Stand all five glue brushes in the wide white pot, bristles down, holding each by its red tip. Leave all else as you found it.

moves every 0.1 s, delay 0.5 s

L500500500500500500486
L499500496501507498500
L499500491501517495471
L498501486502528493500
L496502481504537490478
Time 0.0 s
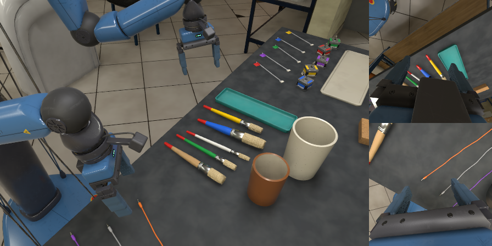C545 R467628329528596496509493401094e373589342 L510620435514599491597488523094e426589440

L496504479506541488500
L495506478507542487485
L495507479507543487500
L496509479508543486485
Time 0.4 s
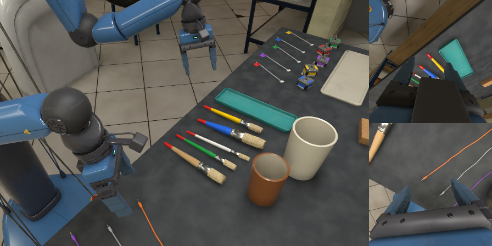C545 R467628329528596496509493401094e373589342 L510620433517598490598483505066e425590440

L497511480509542485500
L496512481510541485500
L497513482511541484500
L498515483512541483500
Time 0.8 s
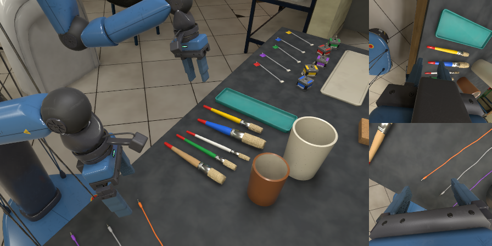C545 R467628329528596496509493401094e373589342 L508622423527595485577469444036e417591439

L500517485512539483500
L501518488513538483500
L502517491511531485500
L503514494507520490500
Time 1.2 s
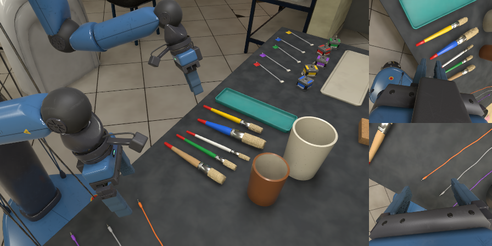C545 R467628329528596496509493401094e373589342 L506627414536591479520470407022e410593438

L502509497504511494500
L501503499
hold
hold
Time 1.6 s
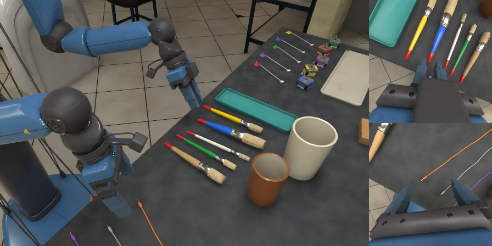C545 R467628329528596496509493401094e373589342 L507635408544586472459492409022e404594439

L501501499
L505509497
L508517495
L509518494501500500500
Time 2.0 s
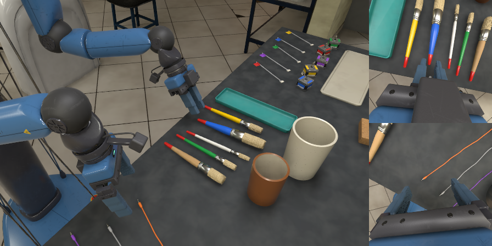C545 R467628329528596496509493401094e373589342 L508638407546584470446500416022e402594439

L509516494
L507511496500500500500
L503507498
hold
L501503500500500500478
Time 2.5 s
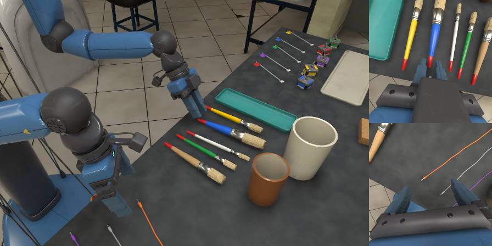C545 R467628329528596496509493401094e373589342 L509641406546584470446500416022e404594439

hold
hold
R501500500
hold
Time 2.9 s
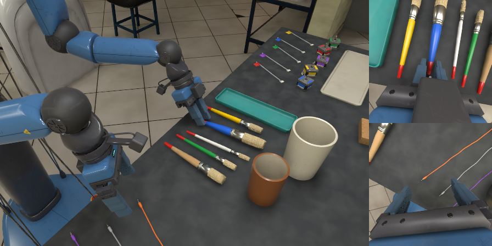C545 R467628329528596496509493401094e373589342 L512647404546584471446500416022e408593438

L500503500
hold
hold
hold
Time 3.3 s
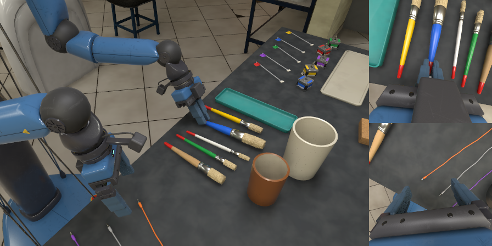C545 R467628329528596496509493401094e373589342 L513647404546584471446500416010e408593438

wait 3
L500497500500500501507
L500489499
L503476498
L504466497499500499500
L509456494498500497500
L514450491497500496500
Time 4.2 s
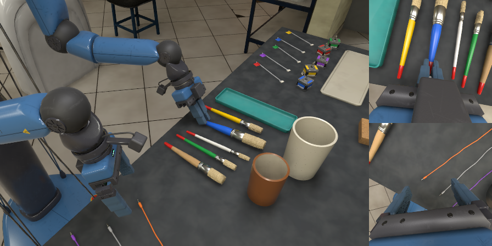C545 R467628329528596496509493401094e373589342 L513647404546584471446500416010e408593438

L519449488496500494500
L524451484495501492500
L527454482494501492500
L527454481494500491500
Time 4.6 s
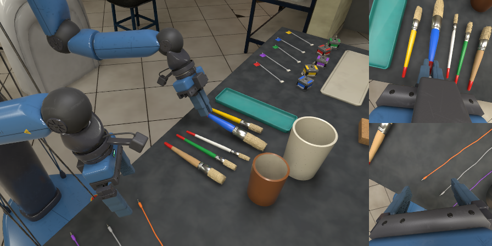C545 R467628329528596496509493401094e373589342 L514635403546583470446500416010e409593438

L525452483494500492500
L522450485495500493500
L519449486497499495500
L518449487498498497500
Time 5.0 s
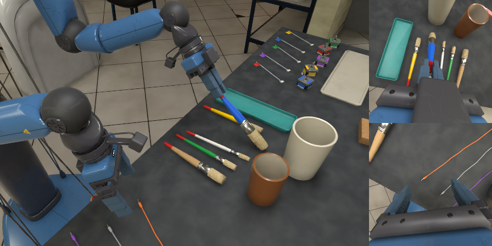C545 R467628329528596496509493401094e373589342 L524613397554576465446500416011e416592436

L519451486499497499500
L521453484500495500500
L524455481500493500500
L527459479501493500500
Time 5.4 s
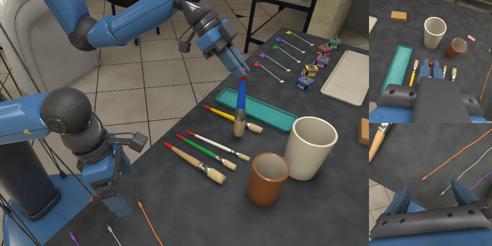C545 R467628329528596496509493401094e373589342 L534592390562567460446500416010e427588432

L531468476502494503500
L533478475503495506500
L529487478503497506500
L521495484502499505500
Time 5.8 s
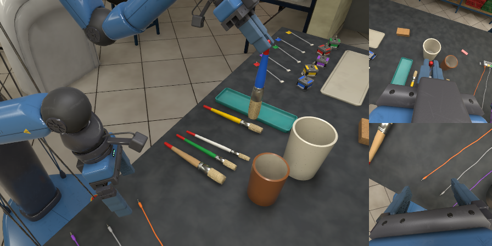C545 R467628329528596496509493401094e373589342 L544571383566566463451499413010e442581426

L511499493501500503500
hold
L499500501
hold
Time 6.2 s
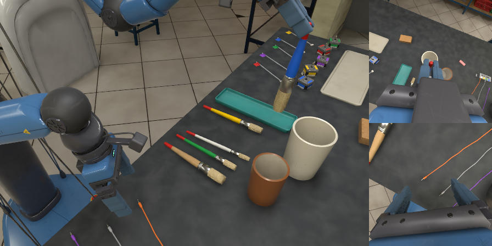C545 R467628329528596496509493401094e373589342 L558558373564571471459500409010e458565416

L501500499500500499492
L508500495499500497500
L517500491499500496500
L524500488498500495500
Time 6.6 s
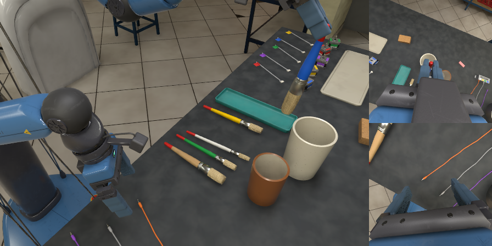C545 R467628329528596496509493401094e373589342 L562558370562574472459499409010e464558412

L526502486498500495500
L520506489498500496500
L513507494
L505505497
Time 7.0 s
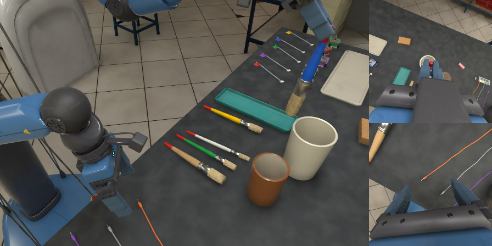C545 R467628329528596496509493401094e373589342 L564558368564572472459500409010e464557412

hold
L499499500
hold
hold
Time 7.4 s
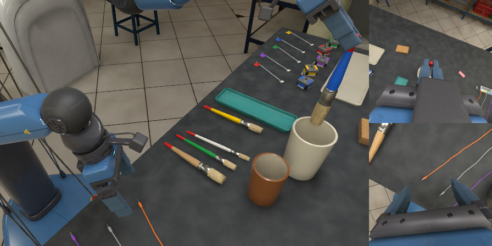C545 R467628329528596496509493401094e373589342 L575560363568567470459500409009e467552410

hold
L502509500
L504520500
L506532503
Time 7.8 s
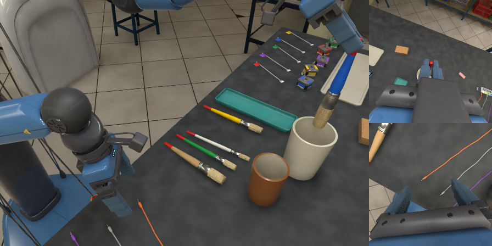C545 R467628329528596496509493401094e373589342 L575561363568567470459500409009e467552410

L507539505
L506545505
L505545504
L502540502
L499535500
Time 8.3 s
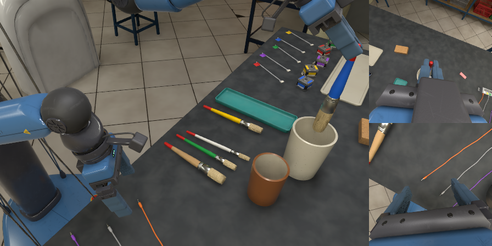C545 R467628329528596496509493401094e373589342 L576565363568567470459500409009e467552410

L499525500
L499516500
L499507500
L499502500
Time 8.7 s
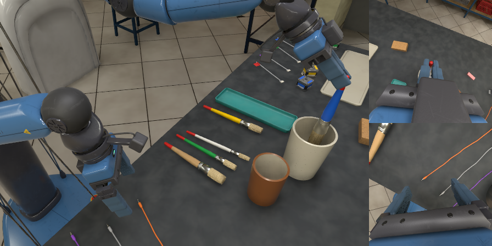C545 R467628329528596496509493401094e373589342 L579584365568567470459500409009e466555412

hold
hold
L500501500500499500510
L500501500500499500508
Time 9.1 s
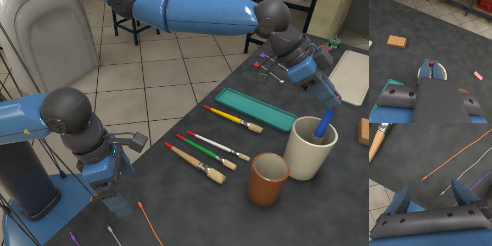C545 R467628329528596496509493401094e373589342 L580596365568567470459500409009e465556413

L500501500500500500500
hold
hold
L500499500
L493497503
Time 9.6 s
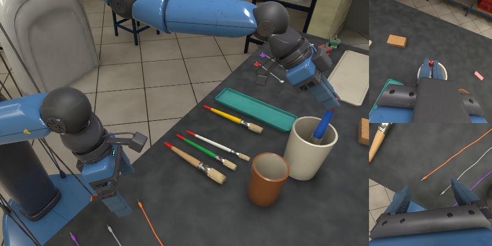C545 R467628329528596496509493401094e373589342 L579597365568567470460500409009e465556412

L481496508
L468497513
L456500515500501501500
L450505514501502502505
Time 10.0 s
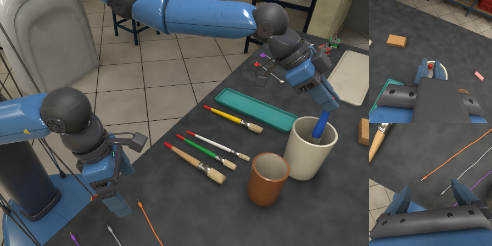C545 R467628329528596496509493401094e373589342 L579597365568567470460500409017e465556412

L448510512503503503500
L448515510504504505500
L448518508504505507500
L447520508505507508500
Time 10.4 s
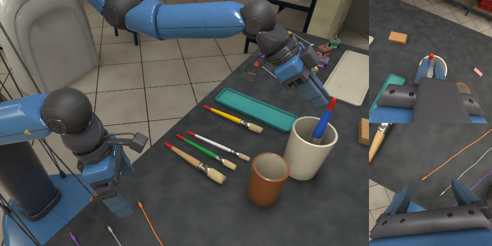C545 R467628328528596496509493401094e373589342 L572596368568567470460500408017e458566415

L447520508505507508500
L448521508505507508500
L448522508506507509500
L448523508506507509500
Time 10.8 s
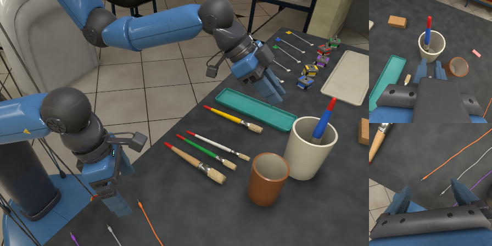C545 R467628329528596496509493401094e373589342 L549600373564571470456501410022e441580421

L449524508505507509500
L450525508504506508500
L450527508504505506500
L453529507504504505500
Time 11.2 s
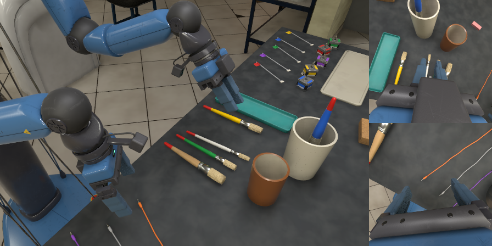C545 R467628329528596496509493401094e373589342 L526609376552580469447502415022e426588426

L458532506502503504500
L468532503501502503500
L483529500
L494520498
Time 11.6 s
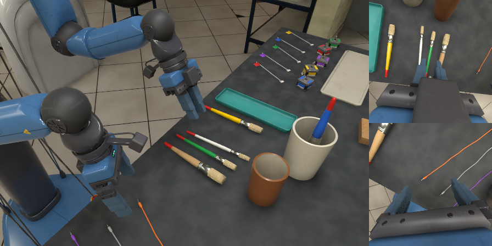C545 R467628329528596496509493401094e373589342 L506618379540587471440501420022e413592432

L499508499
hold
L500500500
hold
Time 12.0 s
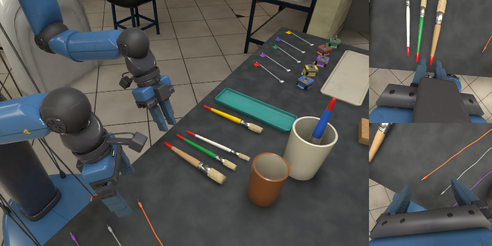C545 R467628329528596496509493401094e373589342 L485633382532591473435500424022e399594439

L501504499
L505513497
L507518495500501500500
L507518494
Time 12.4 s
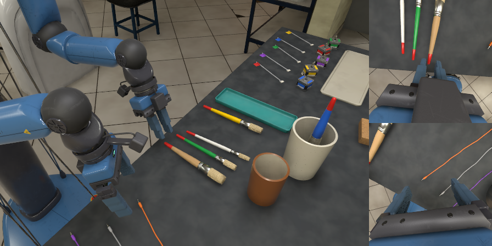C545 R467628329528596496509493401094e373589342 L484638381532591473435500424022e398594440

L505515496
L503509498
L501504499
hold
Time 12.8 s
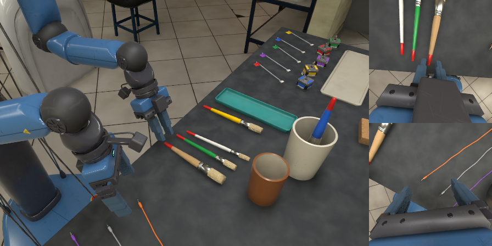C545 R467628329528596496509493401094e373589342 L484640381532591473435500424022e398594439

hold
hold
L500501499500500500477
hold
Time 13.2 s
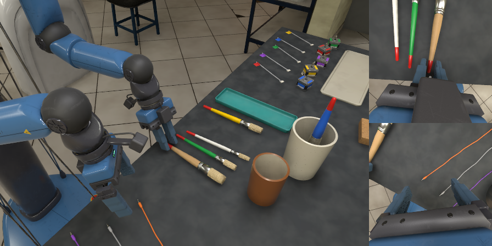C545 R467628329528596496509493401094e373589342 L487647379531591473434500425022e401594438

hold
hold
L501501500
hold
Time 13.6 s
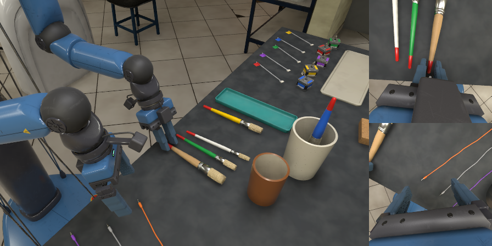C545 R467628329528596496509493401094e373589342 L487647379532591473434500424022e401594438

hold
L500501500
hold
hold
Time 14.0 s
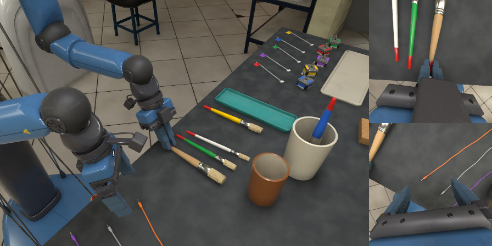C545 R467628329528596496509493401094e373589342 L487647379532591473434500424009e401594438

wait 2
L500496500500500500508
L500488500
L502477498
L503467497499500500500
L507458494498500498500
L512452490496500495500
L517450486493500493500
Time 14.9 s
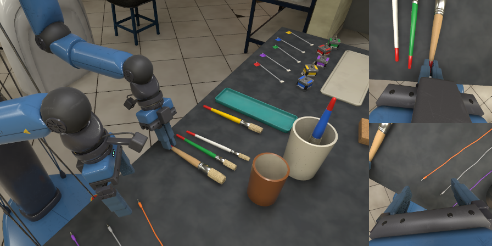C545 R467628329528596496509493401094e373589342 L487647379532591473434500424008e401594438

L521452482491500491500
L525454480490500489500
L527454480490500488500
L528454483491500489500
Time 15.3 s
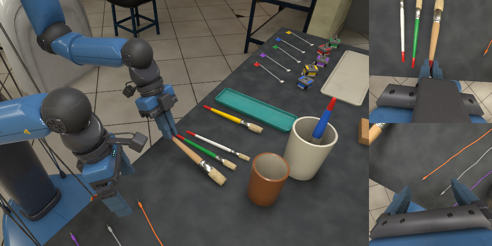C545 R467628329528596496509493401094e373589342 L489633377533590471435500424009e403594437

L529454488492500491500
L531455493494499493500
L533457497496498496500
L535460499498495498500
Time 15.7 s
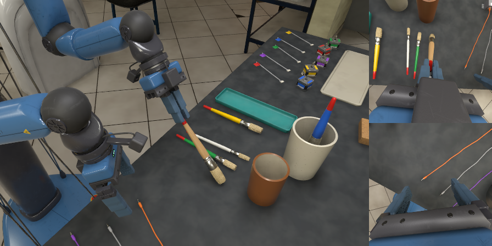C545 R467628329528596496509493401094e373589342 L498612370545580461434500424009e408593433

L537462500500493499500
L539464500500491499500
L541465500500489500500
L542467500501489501500
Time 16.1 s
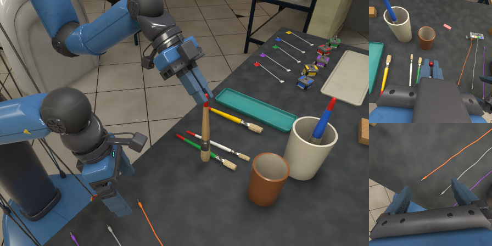C545 R467628329528596496509493401094e373589342 L511592365555568452435500424009e418590428

L543471500501490501500
L545478500502491503500
L545484500503493505500
L536491500502496505500
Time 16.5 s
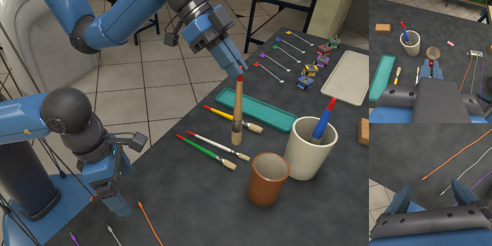C545 R467628329528596496509493401094e373589342 L528575364561566457443500418009e435583420

L526496500502498504500
L513499500
hold
hold
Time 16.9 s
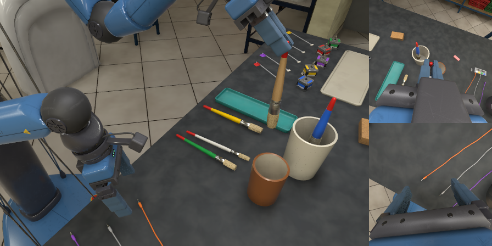C545 R467628329528596496509493401094e373589342 L547562365565569468456500410009e452569412

hold
hold
L500500500
L505500499500500500492
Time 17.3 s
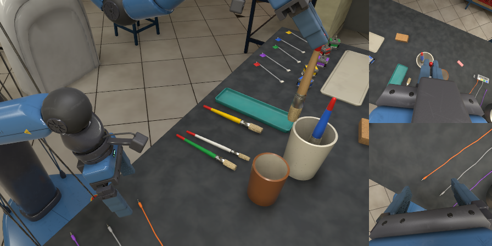C545 R467628329528596496509493401094e373589342 L560560365562574473460500408009e462558409

L512500496
L519500493500500501500
L524501490
L522503491
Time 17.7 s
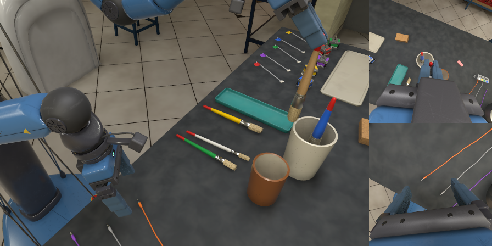C545 R467628329528596496509493401094e373589342 L559560365562574473460500408009e462559410

L516507494
L508506497
L502502500
hold
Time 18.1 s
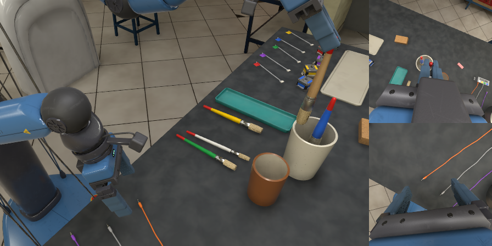C545 R467628329528596496509493401094e373589342 L566560362561575473460500408008e465554408

hold
hold
L500511499
L501523498499500499500
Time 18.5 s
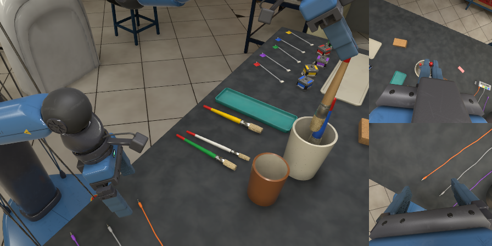C545 R467628329528596496509493401094e373589342 L572563360561575473460500409008e468548407

L504533494
L507539491
L506543491
L504544493
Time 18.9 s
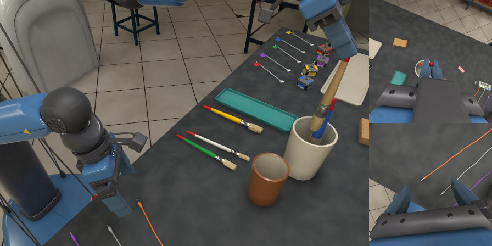C545 R467628329528596496509493401094e373589342 L572563360561574473460500409008e468548407

L502541496
L500535499
L499525500
L499516500
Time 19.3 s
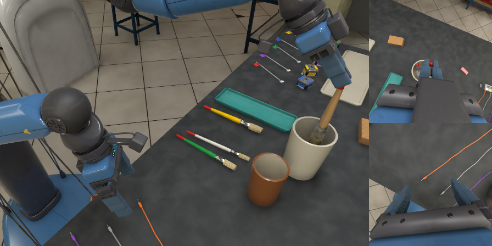C545 R467628329528596496509493401094e373589342 L574577358562574472460500409008e467550407

L499508500
hold
hold
L500501500500500501510
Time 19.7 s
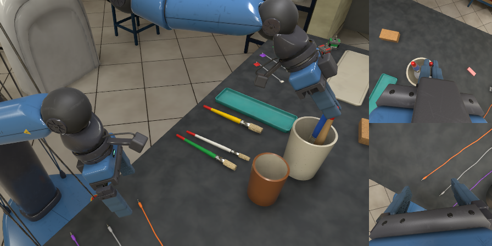C545 R467628329528596496509493401094e373589342 L575596356562574472460500409008e467550407

L500501500500500501508
hold
hold
L495497503
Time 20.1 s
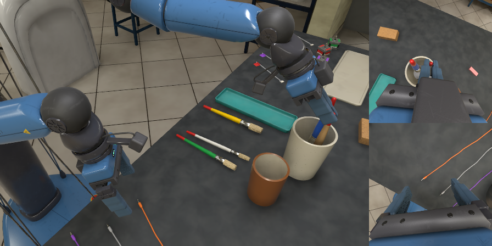C545 R467628329528596496509493401094e373589342 L575599356562573472459500409008e467550407

L483495508
L472497516
L464498524501500500500
L461502532502501502506
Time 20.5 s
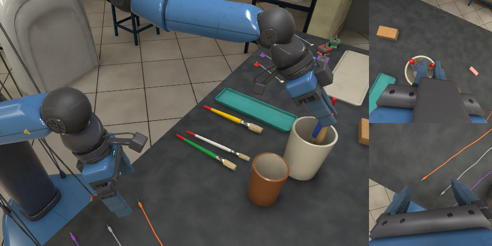C545 R467628329528596496509493401094e373589342 L575600356561574472460499409017e467550407

L463508536502502503500
L466513538502503505500
L468516539503504506500
L469518540504505507500
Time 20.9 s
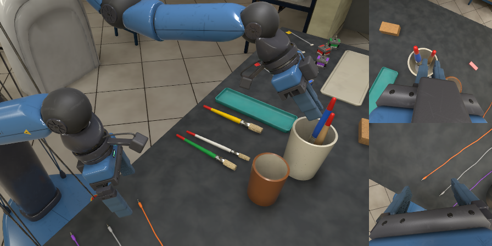C545 R467628328528596496509493401094e373589342 L566598361561574472460500409016e460561410

L469519540505505507500
L469519540505505507500
L470520540505505508500
L470521540505505508500
